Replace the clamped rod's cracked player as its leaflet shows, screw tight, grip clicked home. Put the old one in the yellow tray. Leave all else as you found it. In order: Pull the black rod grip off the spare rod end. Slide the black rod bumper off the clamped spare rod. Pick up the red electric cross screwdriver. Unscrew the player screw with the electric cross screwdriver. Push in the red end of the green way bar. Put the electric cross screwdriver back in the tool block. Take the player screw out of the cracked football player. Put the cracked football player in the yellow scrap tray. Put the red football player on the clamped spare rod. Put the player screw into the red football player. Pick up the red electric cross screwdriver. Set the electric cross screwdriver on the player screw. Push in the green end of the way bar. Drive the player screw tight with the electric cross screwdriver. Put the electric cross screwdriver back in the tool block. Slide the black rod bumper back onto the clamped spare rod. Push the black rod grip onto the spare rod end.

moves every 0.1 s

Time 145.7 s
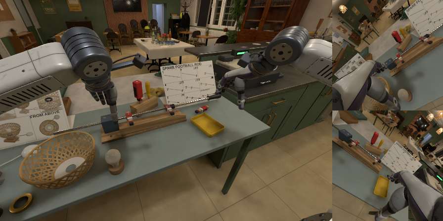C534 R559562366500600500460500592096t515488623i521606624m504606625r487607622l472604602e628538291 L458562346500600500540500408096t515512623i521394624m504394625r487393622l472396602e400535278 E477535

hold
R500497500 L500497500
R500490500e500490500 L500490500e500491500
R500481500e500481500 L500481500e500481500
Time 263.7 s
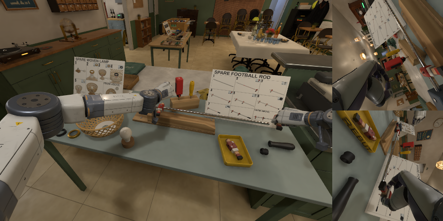C538 R641617381528575560409500542012t515527624i516565626m506545563r490542556l478541551e637567265 L494593416473531591405505470000t517465606i519446608m507456566r490458559l478459553e421555318 E502538

R514508500501483500500e490509520
R510515501500486499500e488509522
R504521502500492499500e490511518
R500522503500496499500e492509513
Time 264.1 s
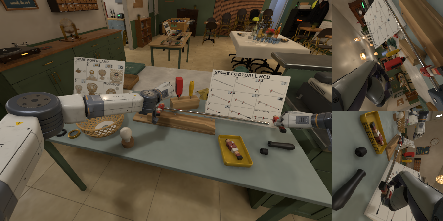C538 R644622381516574565403500524012t515527624i516565626m506545563r490542556l478541551e633571272 L494593416473531591405505470000t517465606i519446608m507456566r490458559l478459553e421555318 E502538

R497518503
R497511502
R498505501500500500500
hold
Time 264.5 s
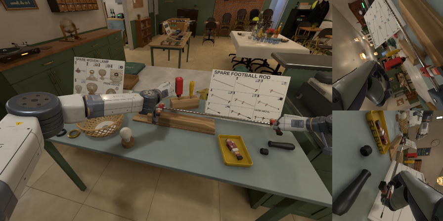C538 R643627382515574565403500523012t515527624i516565626m506545563r490542556l478541551e632573275 L495593416473531591405505470000t517465606i519446608m507456566r490458559l478459553e421555318 E502538

hold
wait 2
R499500499
R497500500501500501500
R494500500
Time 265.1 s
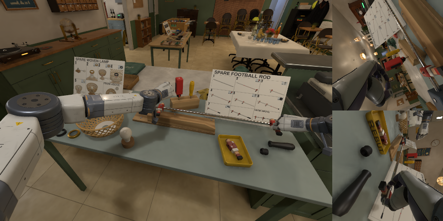C538 R643627382515574565403500523012t515527624i516565626m506545563r490542556l478541551e632573274 L495593416473531591405505470000t517465606i519446608m507456566r490458559l478459553e421555317 E502538

R491499502502499501500
R488499503
R485500504
R477500505
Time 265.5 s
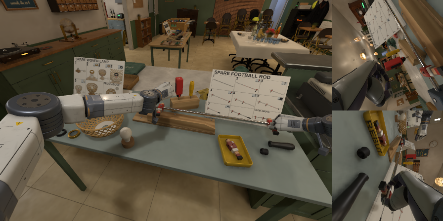C538 R639627383514573567402499522012t515527624i516565626m506545563r490542556l478541551e632574273 L494593416473531591405505470000t517465606i519446608m507456566r490458559l478459553e421555318 E502538

R467500508
R455499511
R447500513
R442500514e497496508
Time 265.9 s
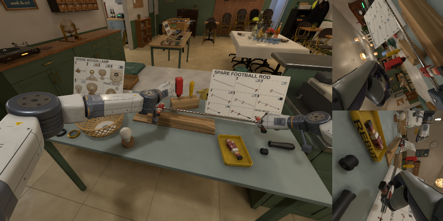C538 R626627386514573567402499522012t515527624i516565626m506545563r490542556l478541551e632574273 L494593416473531591405505470000t517465606i519446608m507456566r490458559l478459553e421555318 E502538

R441500514
R441499514
R441499514
R441499515t502518495r499501499l500501500
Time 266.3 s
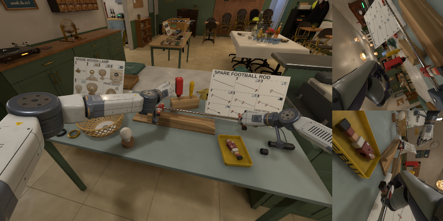C538 R604627391514573567402499522012t515527624i516565626m506545563r490542556l478541551e629573278 L495593416473531591405505470000t517465606i519446608m507456566r490458559l478459553e421555318 E502538

R441499515e486493524
R441500514
R441499514
R441500514
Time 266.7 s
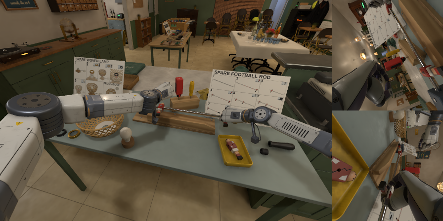C538 R579627397514573567402499522012t516527624i516565626m506545563r489543556l478542551e623571288 L495593416473531591405505470000t517465606i519446608m507456566r490458559l478459553e421555318 E502538

R441499514e475488531
R445499513e473489531
R450499512e473491528
R460500509e478495520
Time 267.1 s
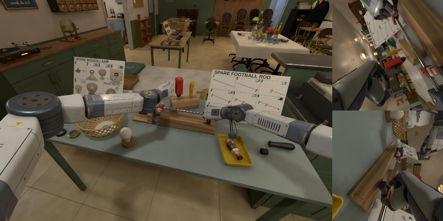C538 R558627402514573567402499522012t516527624i516565626m506545563r489543556l478542551e613567298 L495593416473531591405505470000t517465606i519446608m507456566r490458559l478459553e421555317 E502538

R470499507
R482500504
R490500502
R496500501
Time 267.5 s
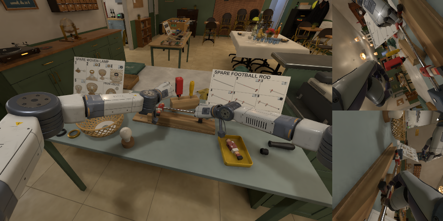C538 R549627404514573567402499522012t516527624i516565626m506545563r489543556l478542551e608566303 L495593416473531591405505470000t517465606i519446608m507456566r490458559l478459553e421555317 E502538

hold
hold
hold
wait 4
Rt501513496i501487496
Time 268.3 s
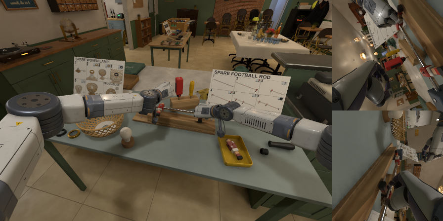C538 R548627404514573567402498522012t516527624i516565626m506545563r489543556l478542551e608566303 L495593416473531591405505470000t517465606i519446608m507456566r490458559l478459553e421555318 E502538

Rt500505499i500495499
Rt500499500i500501500
Rt500497500i501503500
Rt500495500i501505500
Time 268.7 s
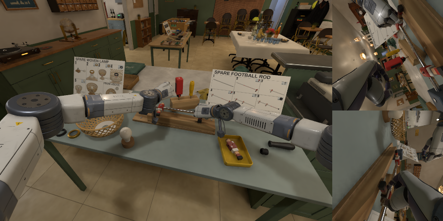C538 R548627404514573567402498522016t516525625i516567626m506545563r489543556l478542551e608566303 L494593416473531591405505470000t517465606i519446608m507456566r490458559l478459553e421555318 E502538

Rt500489500i500511500m500499505r500498504l501498502
Rt500493500i500509500m500498507r500499503l501497503
Rm500498507r500498507l501498506
Ri500501500m500500506r500500504
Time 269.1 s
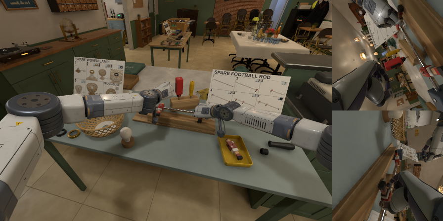C538 R548627404514573567402498522028t515517625i516577626m506542570r490541561l479539556e608566303 L495593416473531591405505470000t517465606i519446608m507456566r490458559l478459553e421555318 E502538

Rm500501504r500500503l500500503
Rm500501503r500500502l500500502
Rr500500502
Rr500500502l501500502
hold
Rr500499501
hold
R500497500r500499501
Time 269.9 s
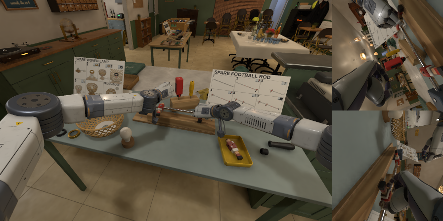C538 R548627404514573567402498522028t515517624i516577626m506543574r490540566l479539559e608566303 L495593416473531591405505470000t517465606i519446608m507456566r490458559l478459553e421555318 E502538

R500493499
R500484498
R501476497
R507470495500500501500
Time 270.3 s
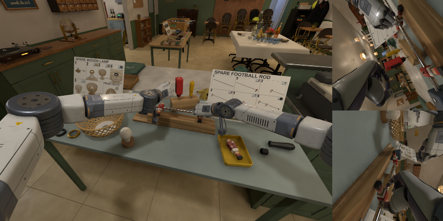C538 R548622403514573567402498522028t515517624i516577626m506543574r490540566l479539560e609563302 L495593416473531591405505470000t517465606i519446608m507456566r490458559l478459553e421555317 E502538

R516470491501500502500
R530479487501501503500e526491478
R541490485502501504500e529499473
R551504484502500504500e530512467
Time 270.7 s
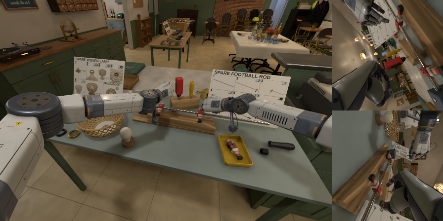C538 R558613399512573568403495522028t515517624i515577626m506543574r490540566l479539560e618560295 L495593416473531591405505470000t517465606i519446608m507456566r490458559l478459553e421555318 E502538

R554513484503500505500e528522465
R552519486503500504500e522524468
R546521488503501504500
R536518491502500503500
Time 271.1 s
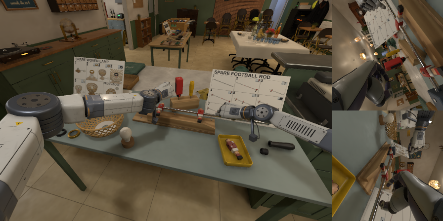C538 R577619394508571570403488522028t515517624i515577626m506543574r490540566l479539560e627569283 L494593416473531591405505470000t517465606i519446608m507456566r490458559l478459553e421555318 E502538

R526514494501500502500
R515508497501500501500
hold
hold
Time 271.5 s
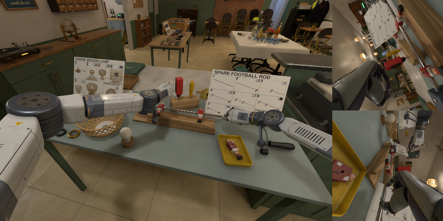C538 R584623392506570571404486522028t515517624i515577626m506543574r490540566l479539560e629573279 L494593416473531591405505470000t517465606i519446608m507456566r490458559l478459553e421555318 E502538

hold
hold
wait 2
R499500501 L499500500
R497500502 L497500500 B500500498
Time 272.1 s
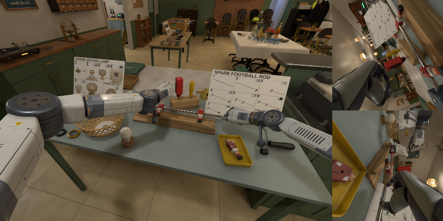C538 R584623393506570571404486522028t515517624i515577626m506543574r490540566l479539560e629573279 L494593416473531591405505470000t517465606i519446608m507456566r490458559l478459553e421555318 E502538

R495500503500499500500 L494500500500499500500 B500500496
R492500504500498500500 L491500500500498500500 B500501493
R490500505500498500500 L488500500500498500500 B500501491
R487500506500498500500 L485500499500498500500 B500501489
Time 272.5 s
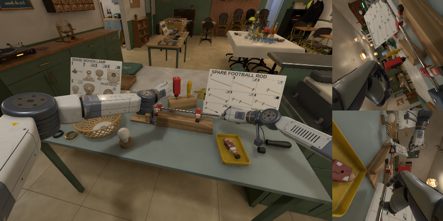C538 R581623394505570571403486520028t515517624i515577626m506543574r490540566l479539560e627574281 L491593416471531591405505468000t517465606i519446608m507456566r490458559l478459553e419555317 E502538

R484500507500497500500 L482500499500497500500 B500500488
R482500508500497500500 L480500498500497500500 B500501485
R480500509500496500500 L477500499500496500500 B500501483
R478500510500496500500 L475500498500496500500 B500501482
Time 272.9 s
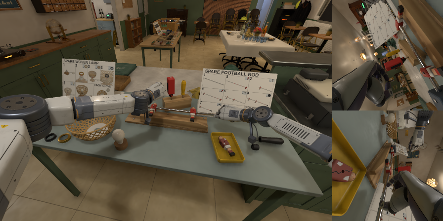C538 R574622397502570572402486516028t515517624i515577626m506543574r490540566l479539560e624575286 L483593416467531589407505464000t517465606i519446608m507456566r490458559l478459553e414555314 E502538

R475500511500496500500e486500518 L472500497500496500500e483497493 B500501480
R473501511500496500500 L471500496500496500500e482496492 B500502479
R472500511500495500500 L470499496500495500500 B501502478
R470500510500495500500 L468500495500495500500 B501502477
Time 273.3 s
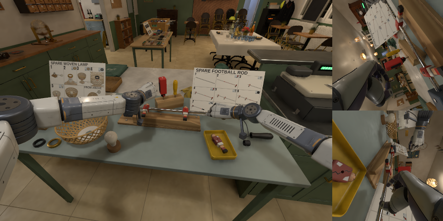C538 R565623401498570572402486511028t515517624i515577626m506543574r490540566l479539560e618576292 L473593414463531587409505459000t517465606i519446608m507456566r490458559l478459553e408554312 E502538

R470500511500495500500 L467500496500495500500 B500501475
R469500510500495500500 L467500494500495500500 B499501475
R468499510500494500500 L466499493500494500500 B500501475
R467499510500495500500e478501517 L466500492500494500500e481497487 B501502475
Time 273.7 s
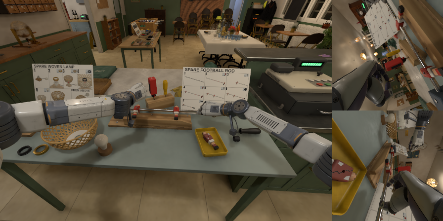C538 R551622405492570571401486503028t515517624i515577626m506543574r490540566l479539560e610578299 L458592411456531584412505452000t517465606i519446608m507456566r490458559l478459553e399554307 E502538

R466501510500495500500e477501518 L465501493500494500500 B500502474
R466501509500495500500e478500516 L465501492500494500500 B499502474
R467500507500494500500 L467499490500495500500 B500502475
R469498507500495500500 L469499490500495500500 B501502476
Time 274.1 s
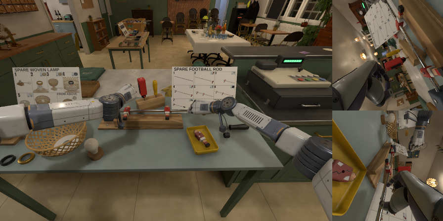C538 R538622408487570570401486496028t515517624i515577626m506543574r490540566l479539560e601578305 L445593408450531581416505446000t517465606i519446608m507456566r490458559l478459553e392554301 E502538

R469500507500495500500 L470500491500495500500 B500501477
R470501507500495500500 L470502492500495500500 B499501478
R472500504500495500500 L472500490500495500500 B500501479
R474499503500496500500 L474499490500496500500 B500501480
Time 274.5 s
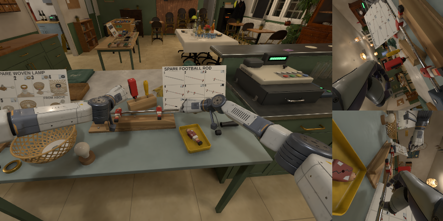C538 R527622410483570569402486490028t515517624i515577626m506543574r490540566l479539560e592579309 L434593404445531577420505441000t517465606i519446608m507456566r490458559l478459553e386554295 E502538

R475500504500496500500 L476500491500496500500e488497488 B500501481
R477501503500497500500 L478500492500496500500 B500501483
R480500503500497500500 L481500493500497500500 B500501485
R483501502500497500500 L483500493500497500500 B500501487
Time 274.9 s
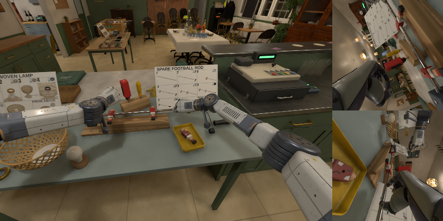C538 R518623411480570568402486485028t515517624i515577626m506543574r490540566l479539560e585580311 L426593400441531575422505437000t517465606i519446608m507456566r490458559l478459553e382554291 E502538

R486499502 L486500494 B500501489
R487500501500498500500 L489500495500498500500 B500501491
R490500501e494496503 L491500497 B500500493
R493500500 L495500498 B500500495
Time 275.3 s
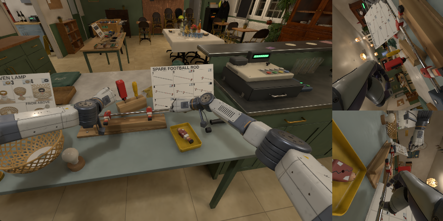C538 R513623411478570568402486483028t515517624i515577626m506543574r490540566l479539560e581580312 L422593398440531574424505436000t517465606i519446608m507456566r490458559l478459553e379554288 E502538

L497500499500499500500
hold
hold
hold
hold
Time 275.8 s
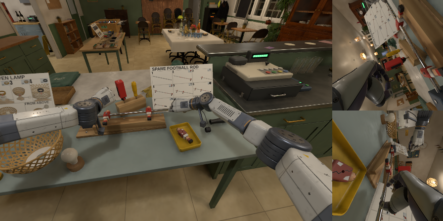C538 R513623411478570568402486483028t515517624i515577626m506543574r490540566l479539560e581579313 L421593398439531573424505435000t517465606i519446608m507456566r490458559l478459553e379554288 E502538

L505502502500501500500
L512504504500503500500
L523507508500506500500
L533510512500508500500
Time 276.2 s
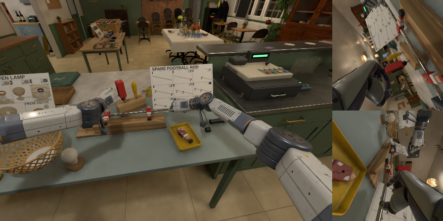C538 R513623411478570568402486483028t515517624i515577626m506543574r490540566l479539560e581579313 L427595400443531576421505439000t517465606i519446608m507456566r490458559l478459553e381555290 E502538

L543514516500510500500
L549517518500512500500e525508525
L552518520500513500500
L553518520500513500500
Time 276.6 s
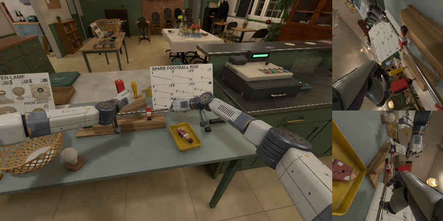C538 R513622411478570568402486483028t515517624i515577626m506543574r490540566l479539560e581579313 L446601408455531584413505451000t517465606i519446608m507456566r490458559l478459553e390558299 E502538

L551518519500512500500i501505497
L549519517500512500500m500500499r500500499
L543520515501509500500t499495498i501506497l500500499e530518517
L537521512501506500500t499494497i501507496m500499498r500499498l500499499e528517514
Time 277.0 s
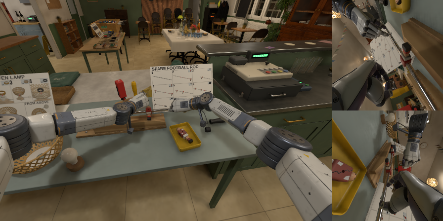C538 R513622411478570568402486483028t515517624i515577626m506543574r490540566l479539560e581579313 L462607414466531589407505463000t517465606i519446608m507456565r490458558l478459553e401564307 E502538

L530522509500503499500t500495498i501506496m500499498l500499499
L524522506t500497499i501504497
R499500500 L517519504500501500500m500500501r500501501l501500501
R498500501 L511515502m500501502l501501501
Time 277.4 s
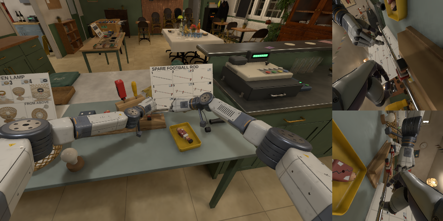C538 R513623411478570568402486483028t515517624i515577626m506543574r490540566l479539560e581579313 L472616418469531590406505466000t517465607i519446608m507455564r490458557l478458552e410571311 E502538

L505508501
R498500501 L502505501
hold
R499500500 L501501500
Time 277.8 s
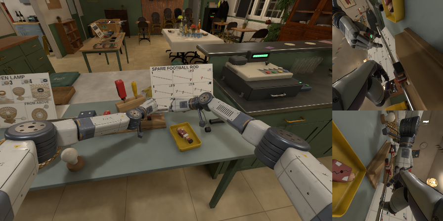C538 R512623412478570568402486483028t515517624i515577626m506543574r490540566l479539560e580579313 L474618418469531590406505466000t517465607i519446608m507456565r490458558l479459553e412573312 E502538

hold
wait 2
R500500500500499500500 L500502499503500500500
L501503499506500500500
L501504498507500501500
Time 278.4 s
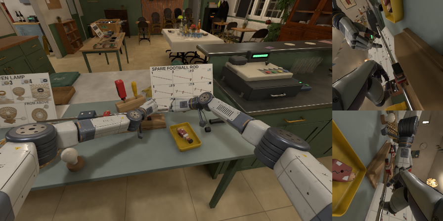C538 R512623412478570568403486482028t515517624i515577626m506543574r490540566l479539560e580579313 L474618418469528591406506466000t517465607i519446608m507456565r490458558l479459553e412576311 E502538

L501501499506500501500
hold
L501501500502500500500
L500500500
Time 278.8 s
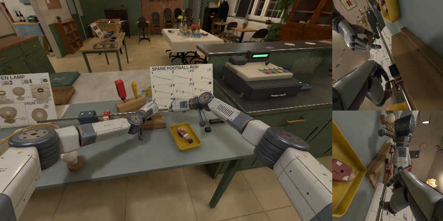C538 R512623412478570568403486482028t515517624i515577626m506543574r490540566l479539560e580579313 L474619417468522592406507466000t517465607i519446608m507456565r490458558l479459553e412579310 E502538

hold
hold
hold
L500500500499500500500
L500500499498500500500
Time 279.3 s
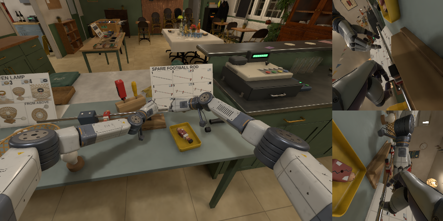C538 R512623412478570568403486482028t515517624i515577626m506543574r490540566l479539560e580579313 L474619417468522592406507466000t517465607i519446608m507456565r490458558l479459553e412579310 E502538

L500500499498500500500
hold
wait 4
L500501500
hold
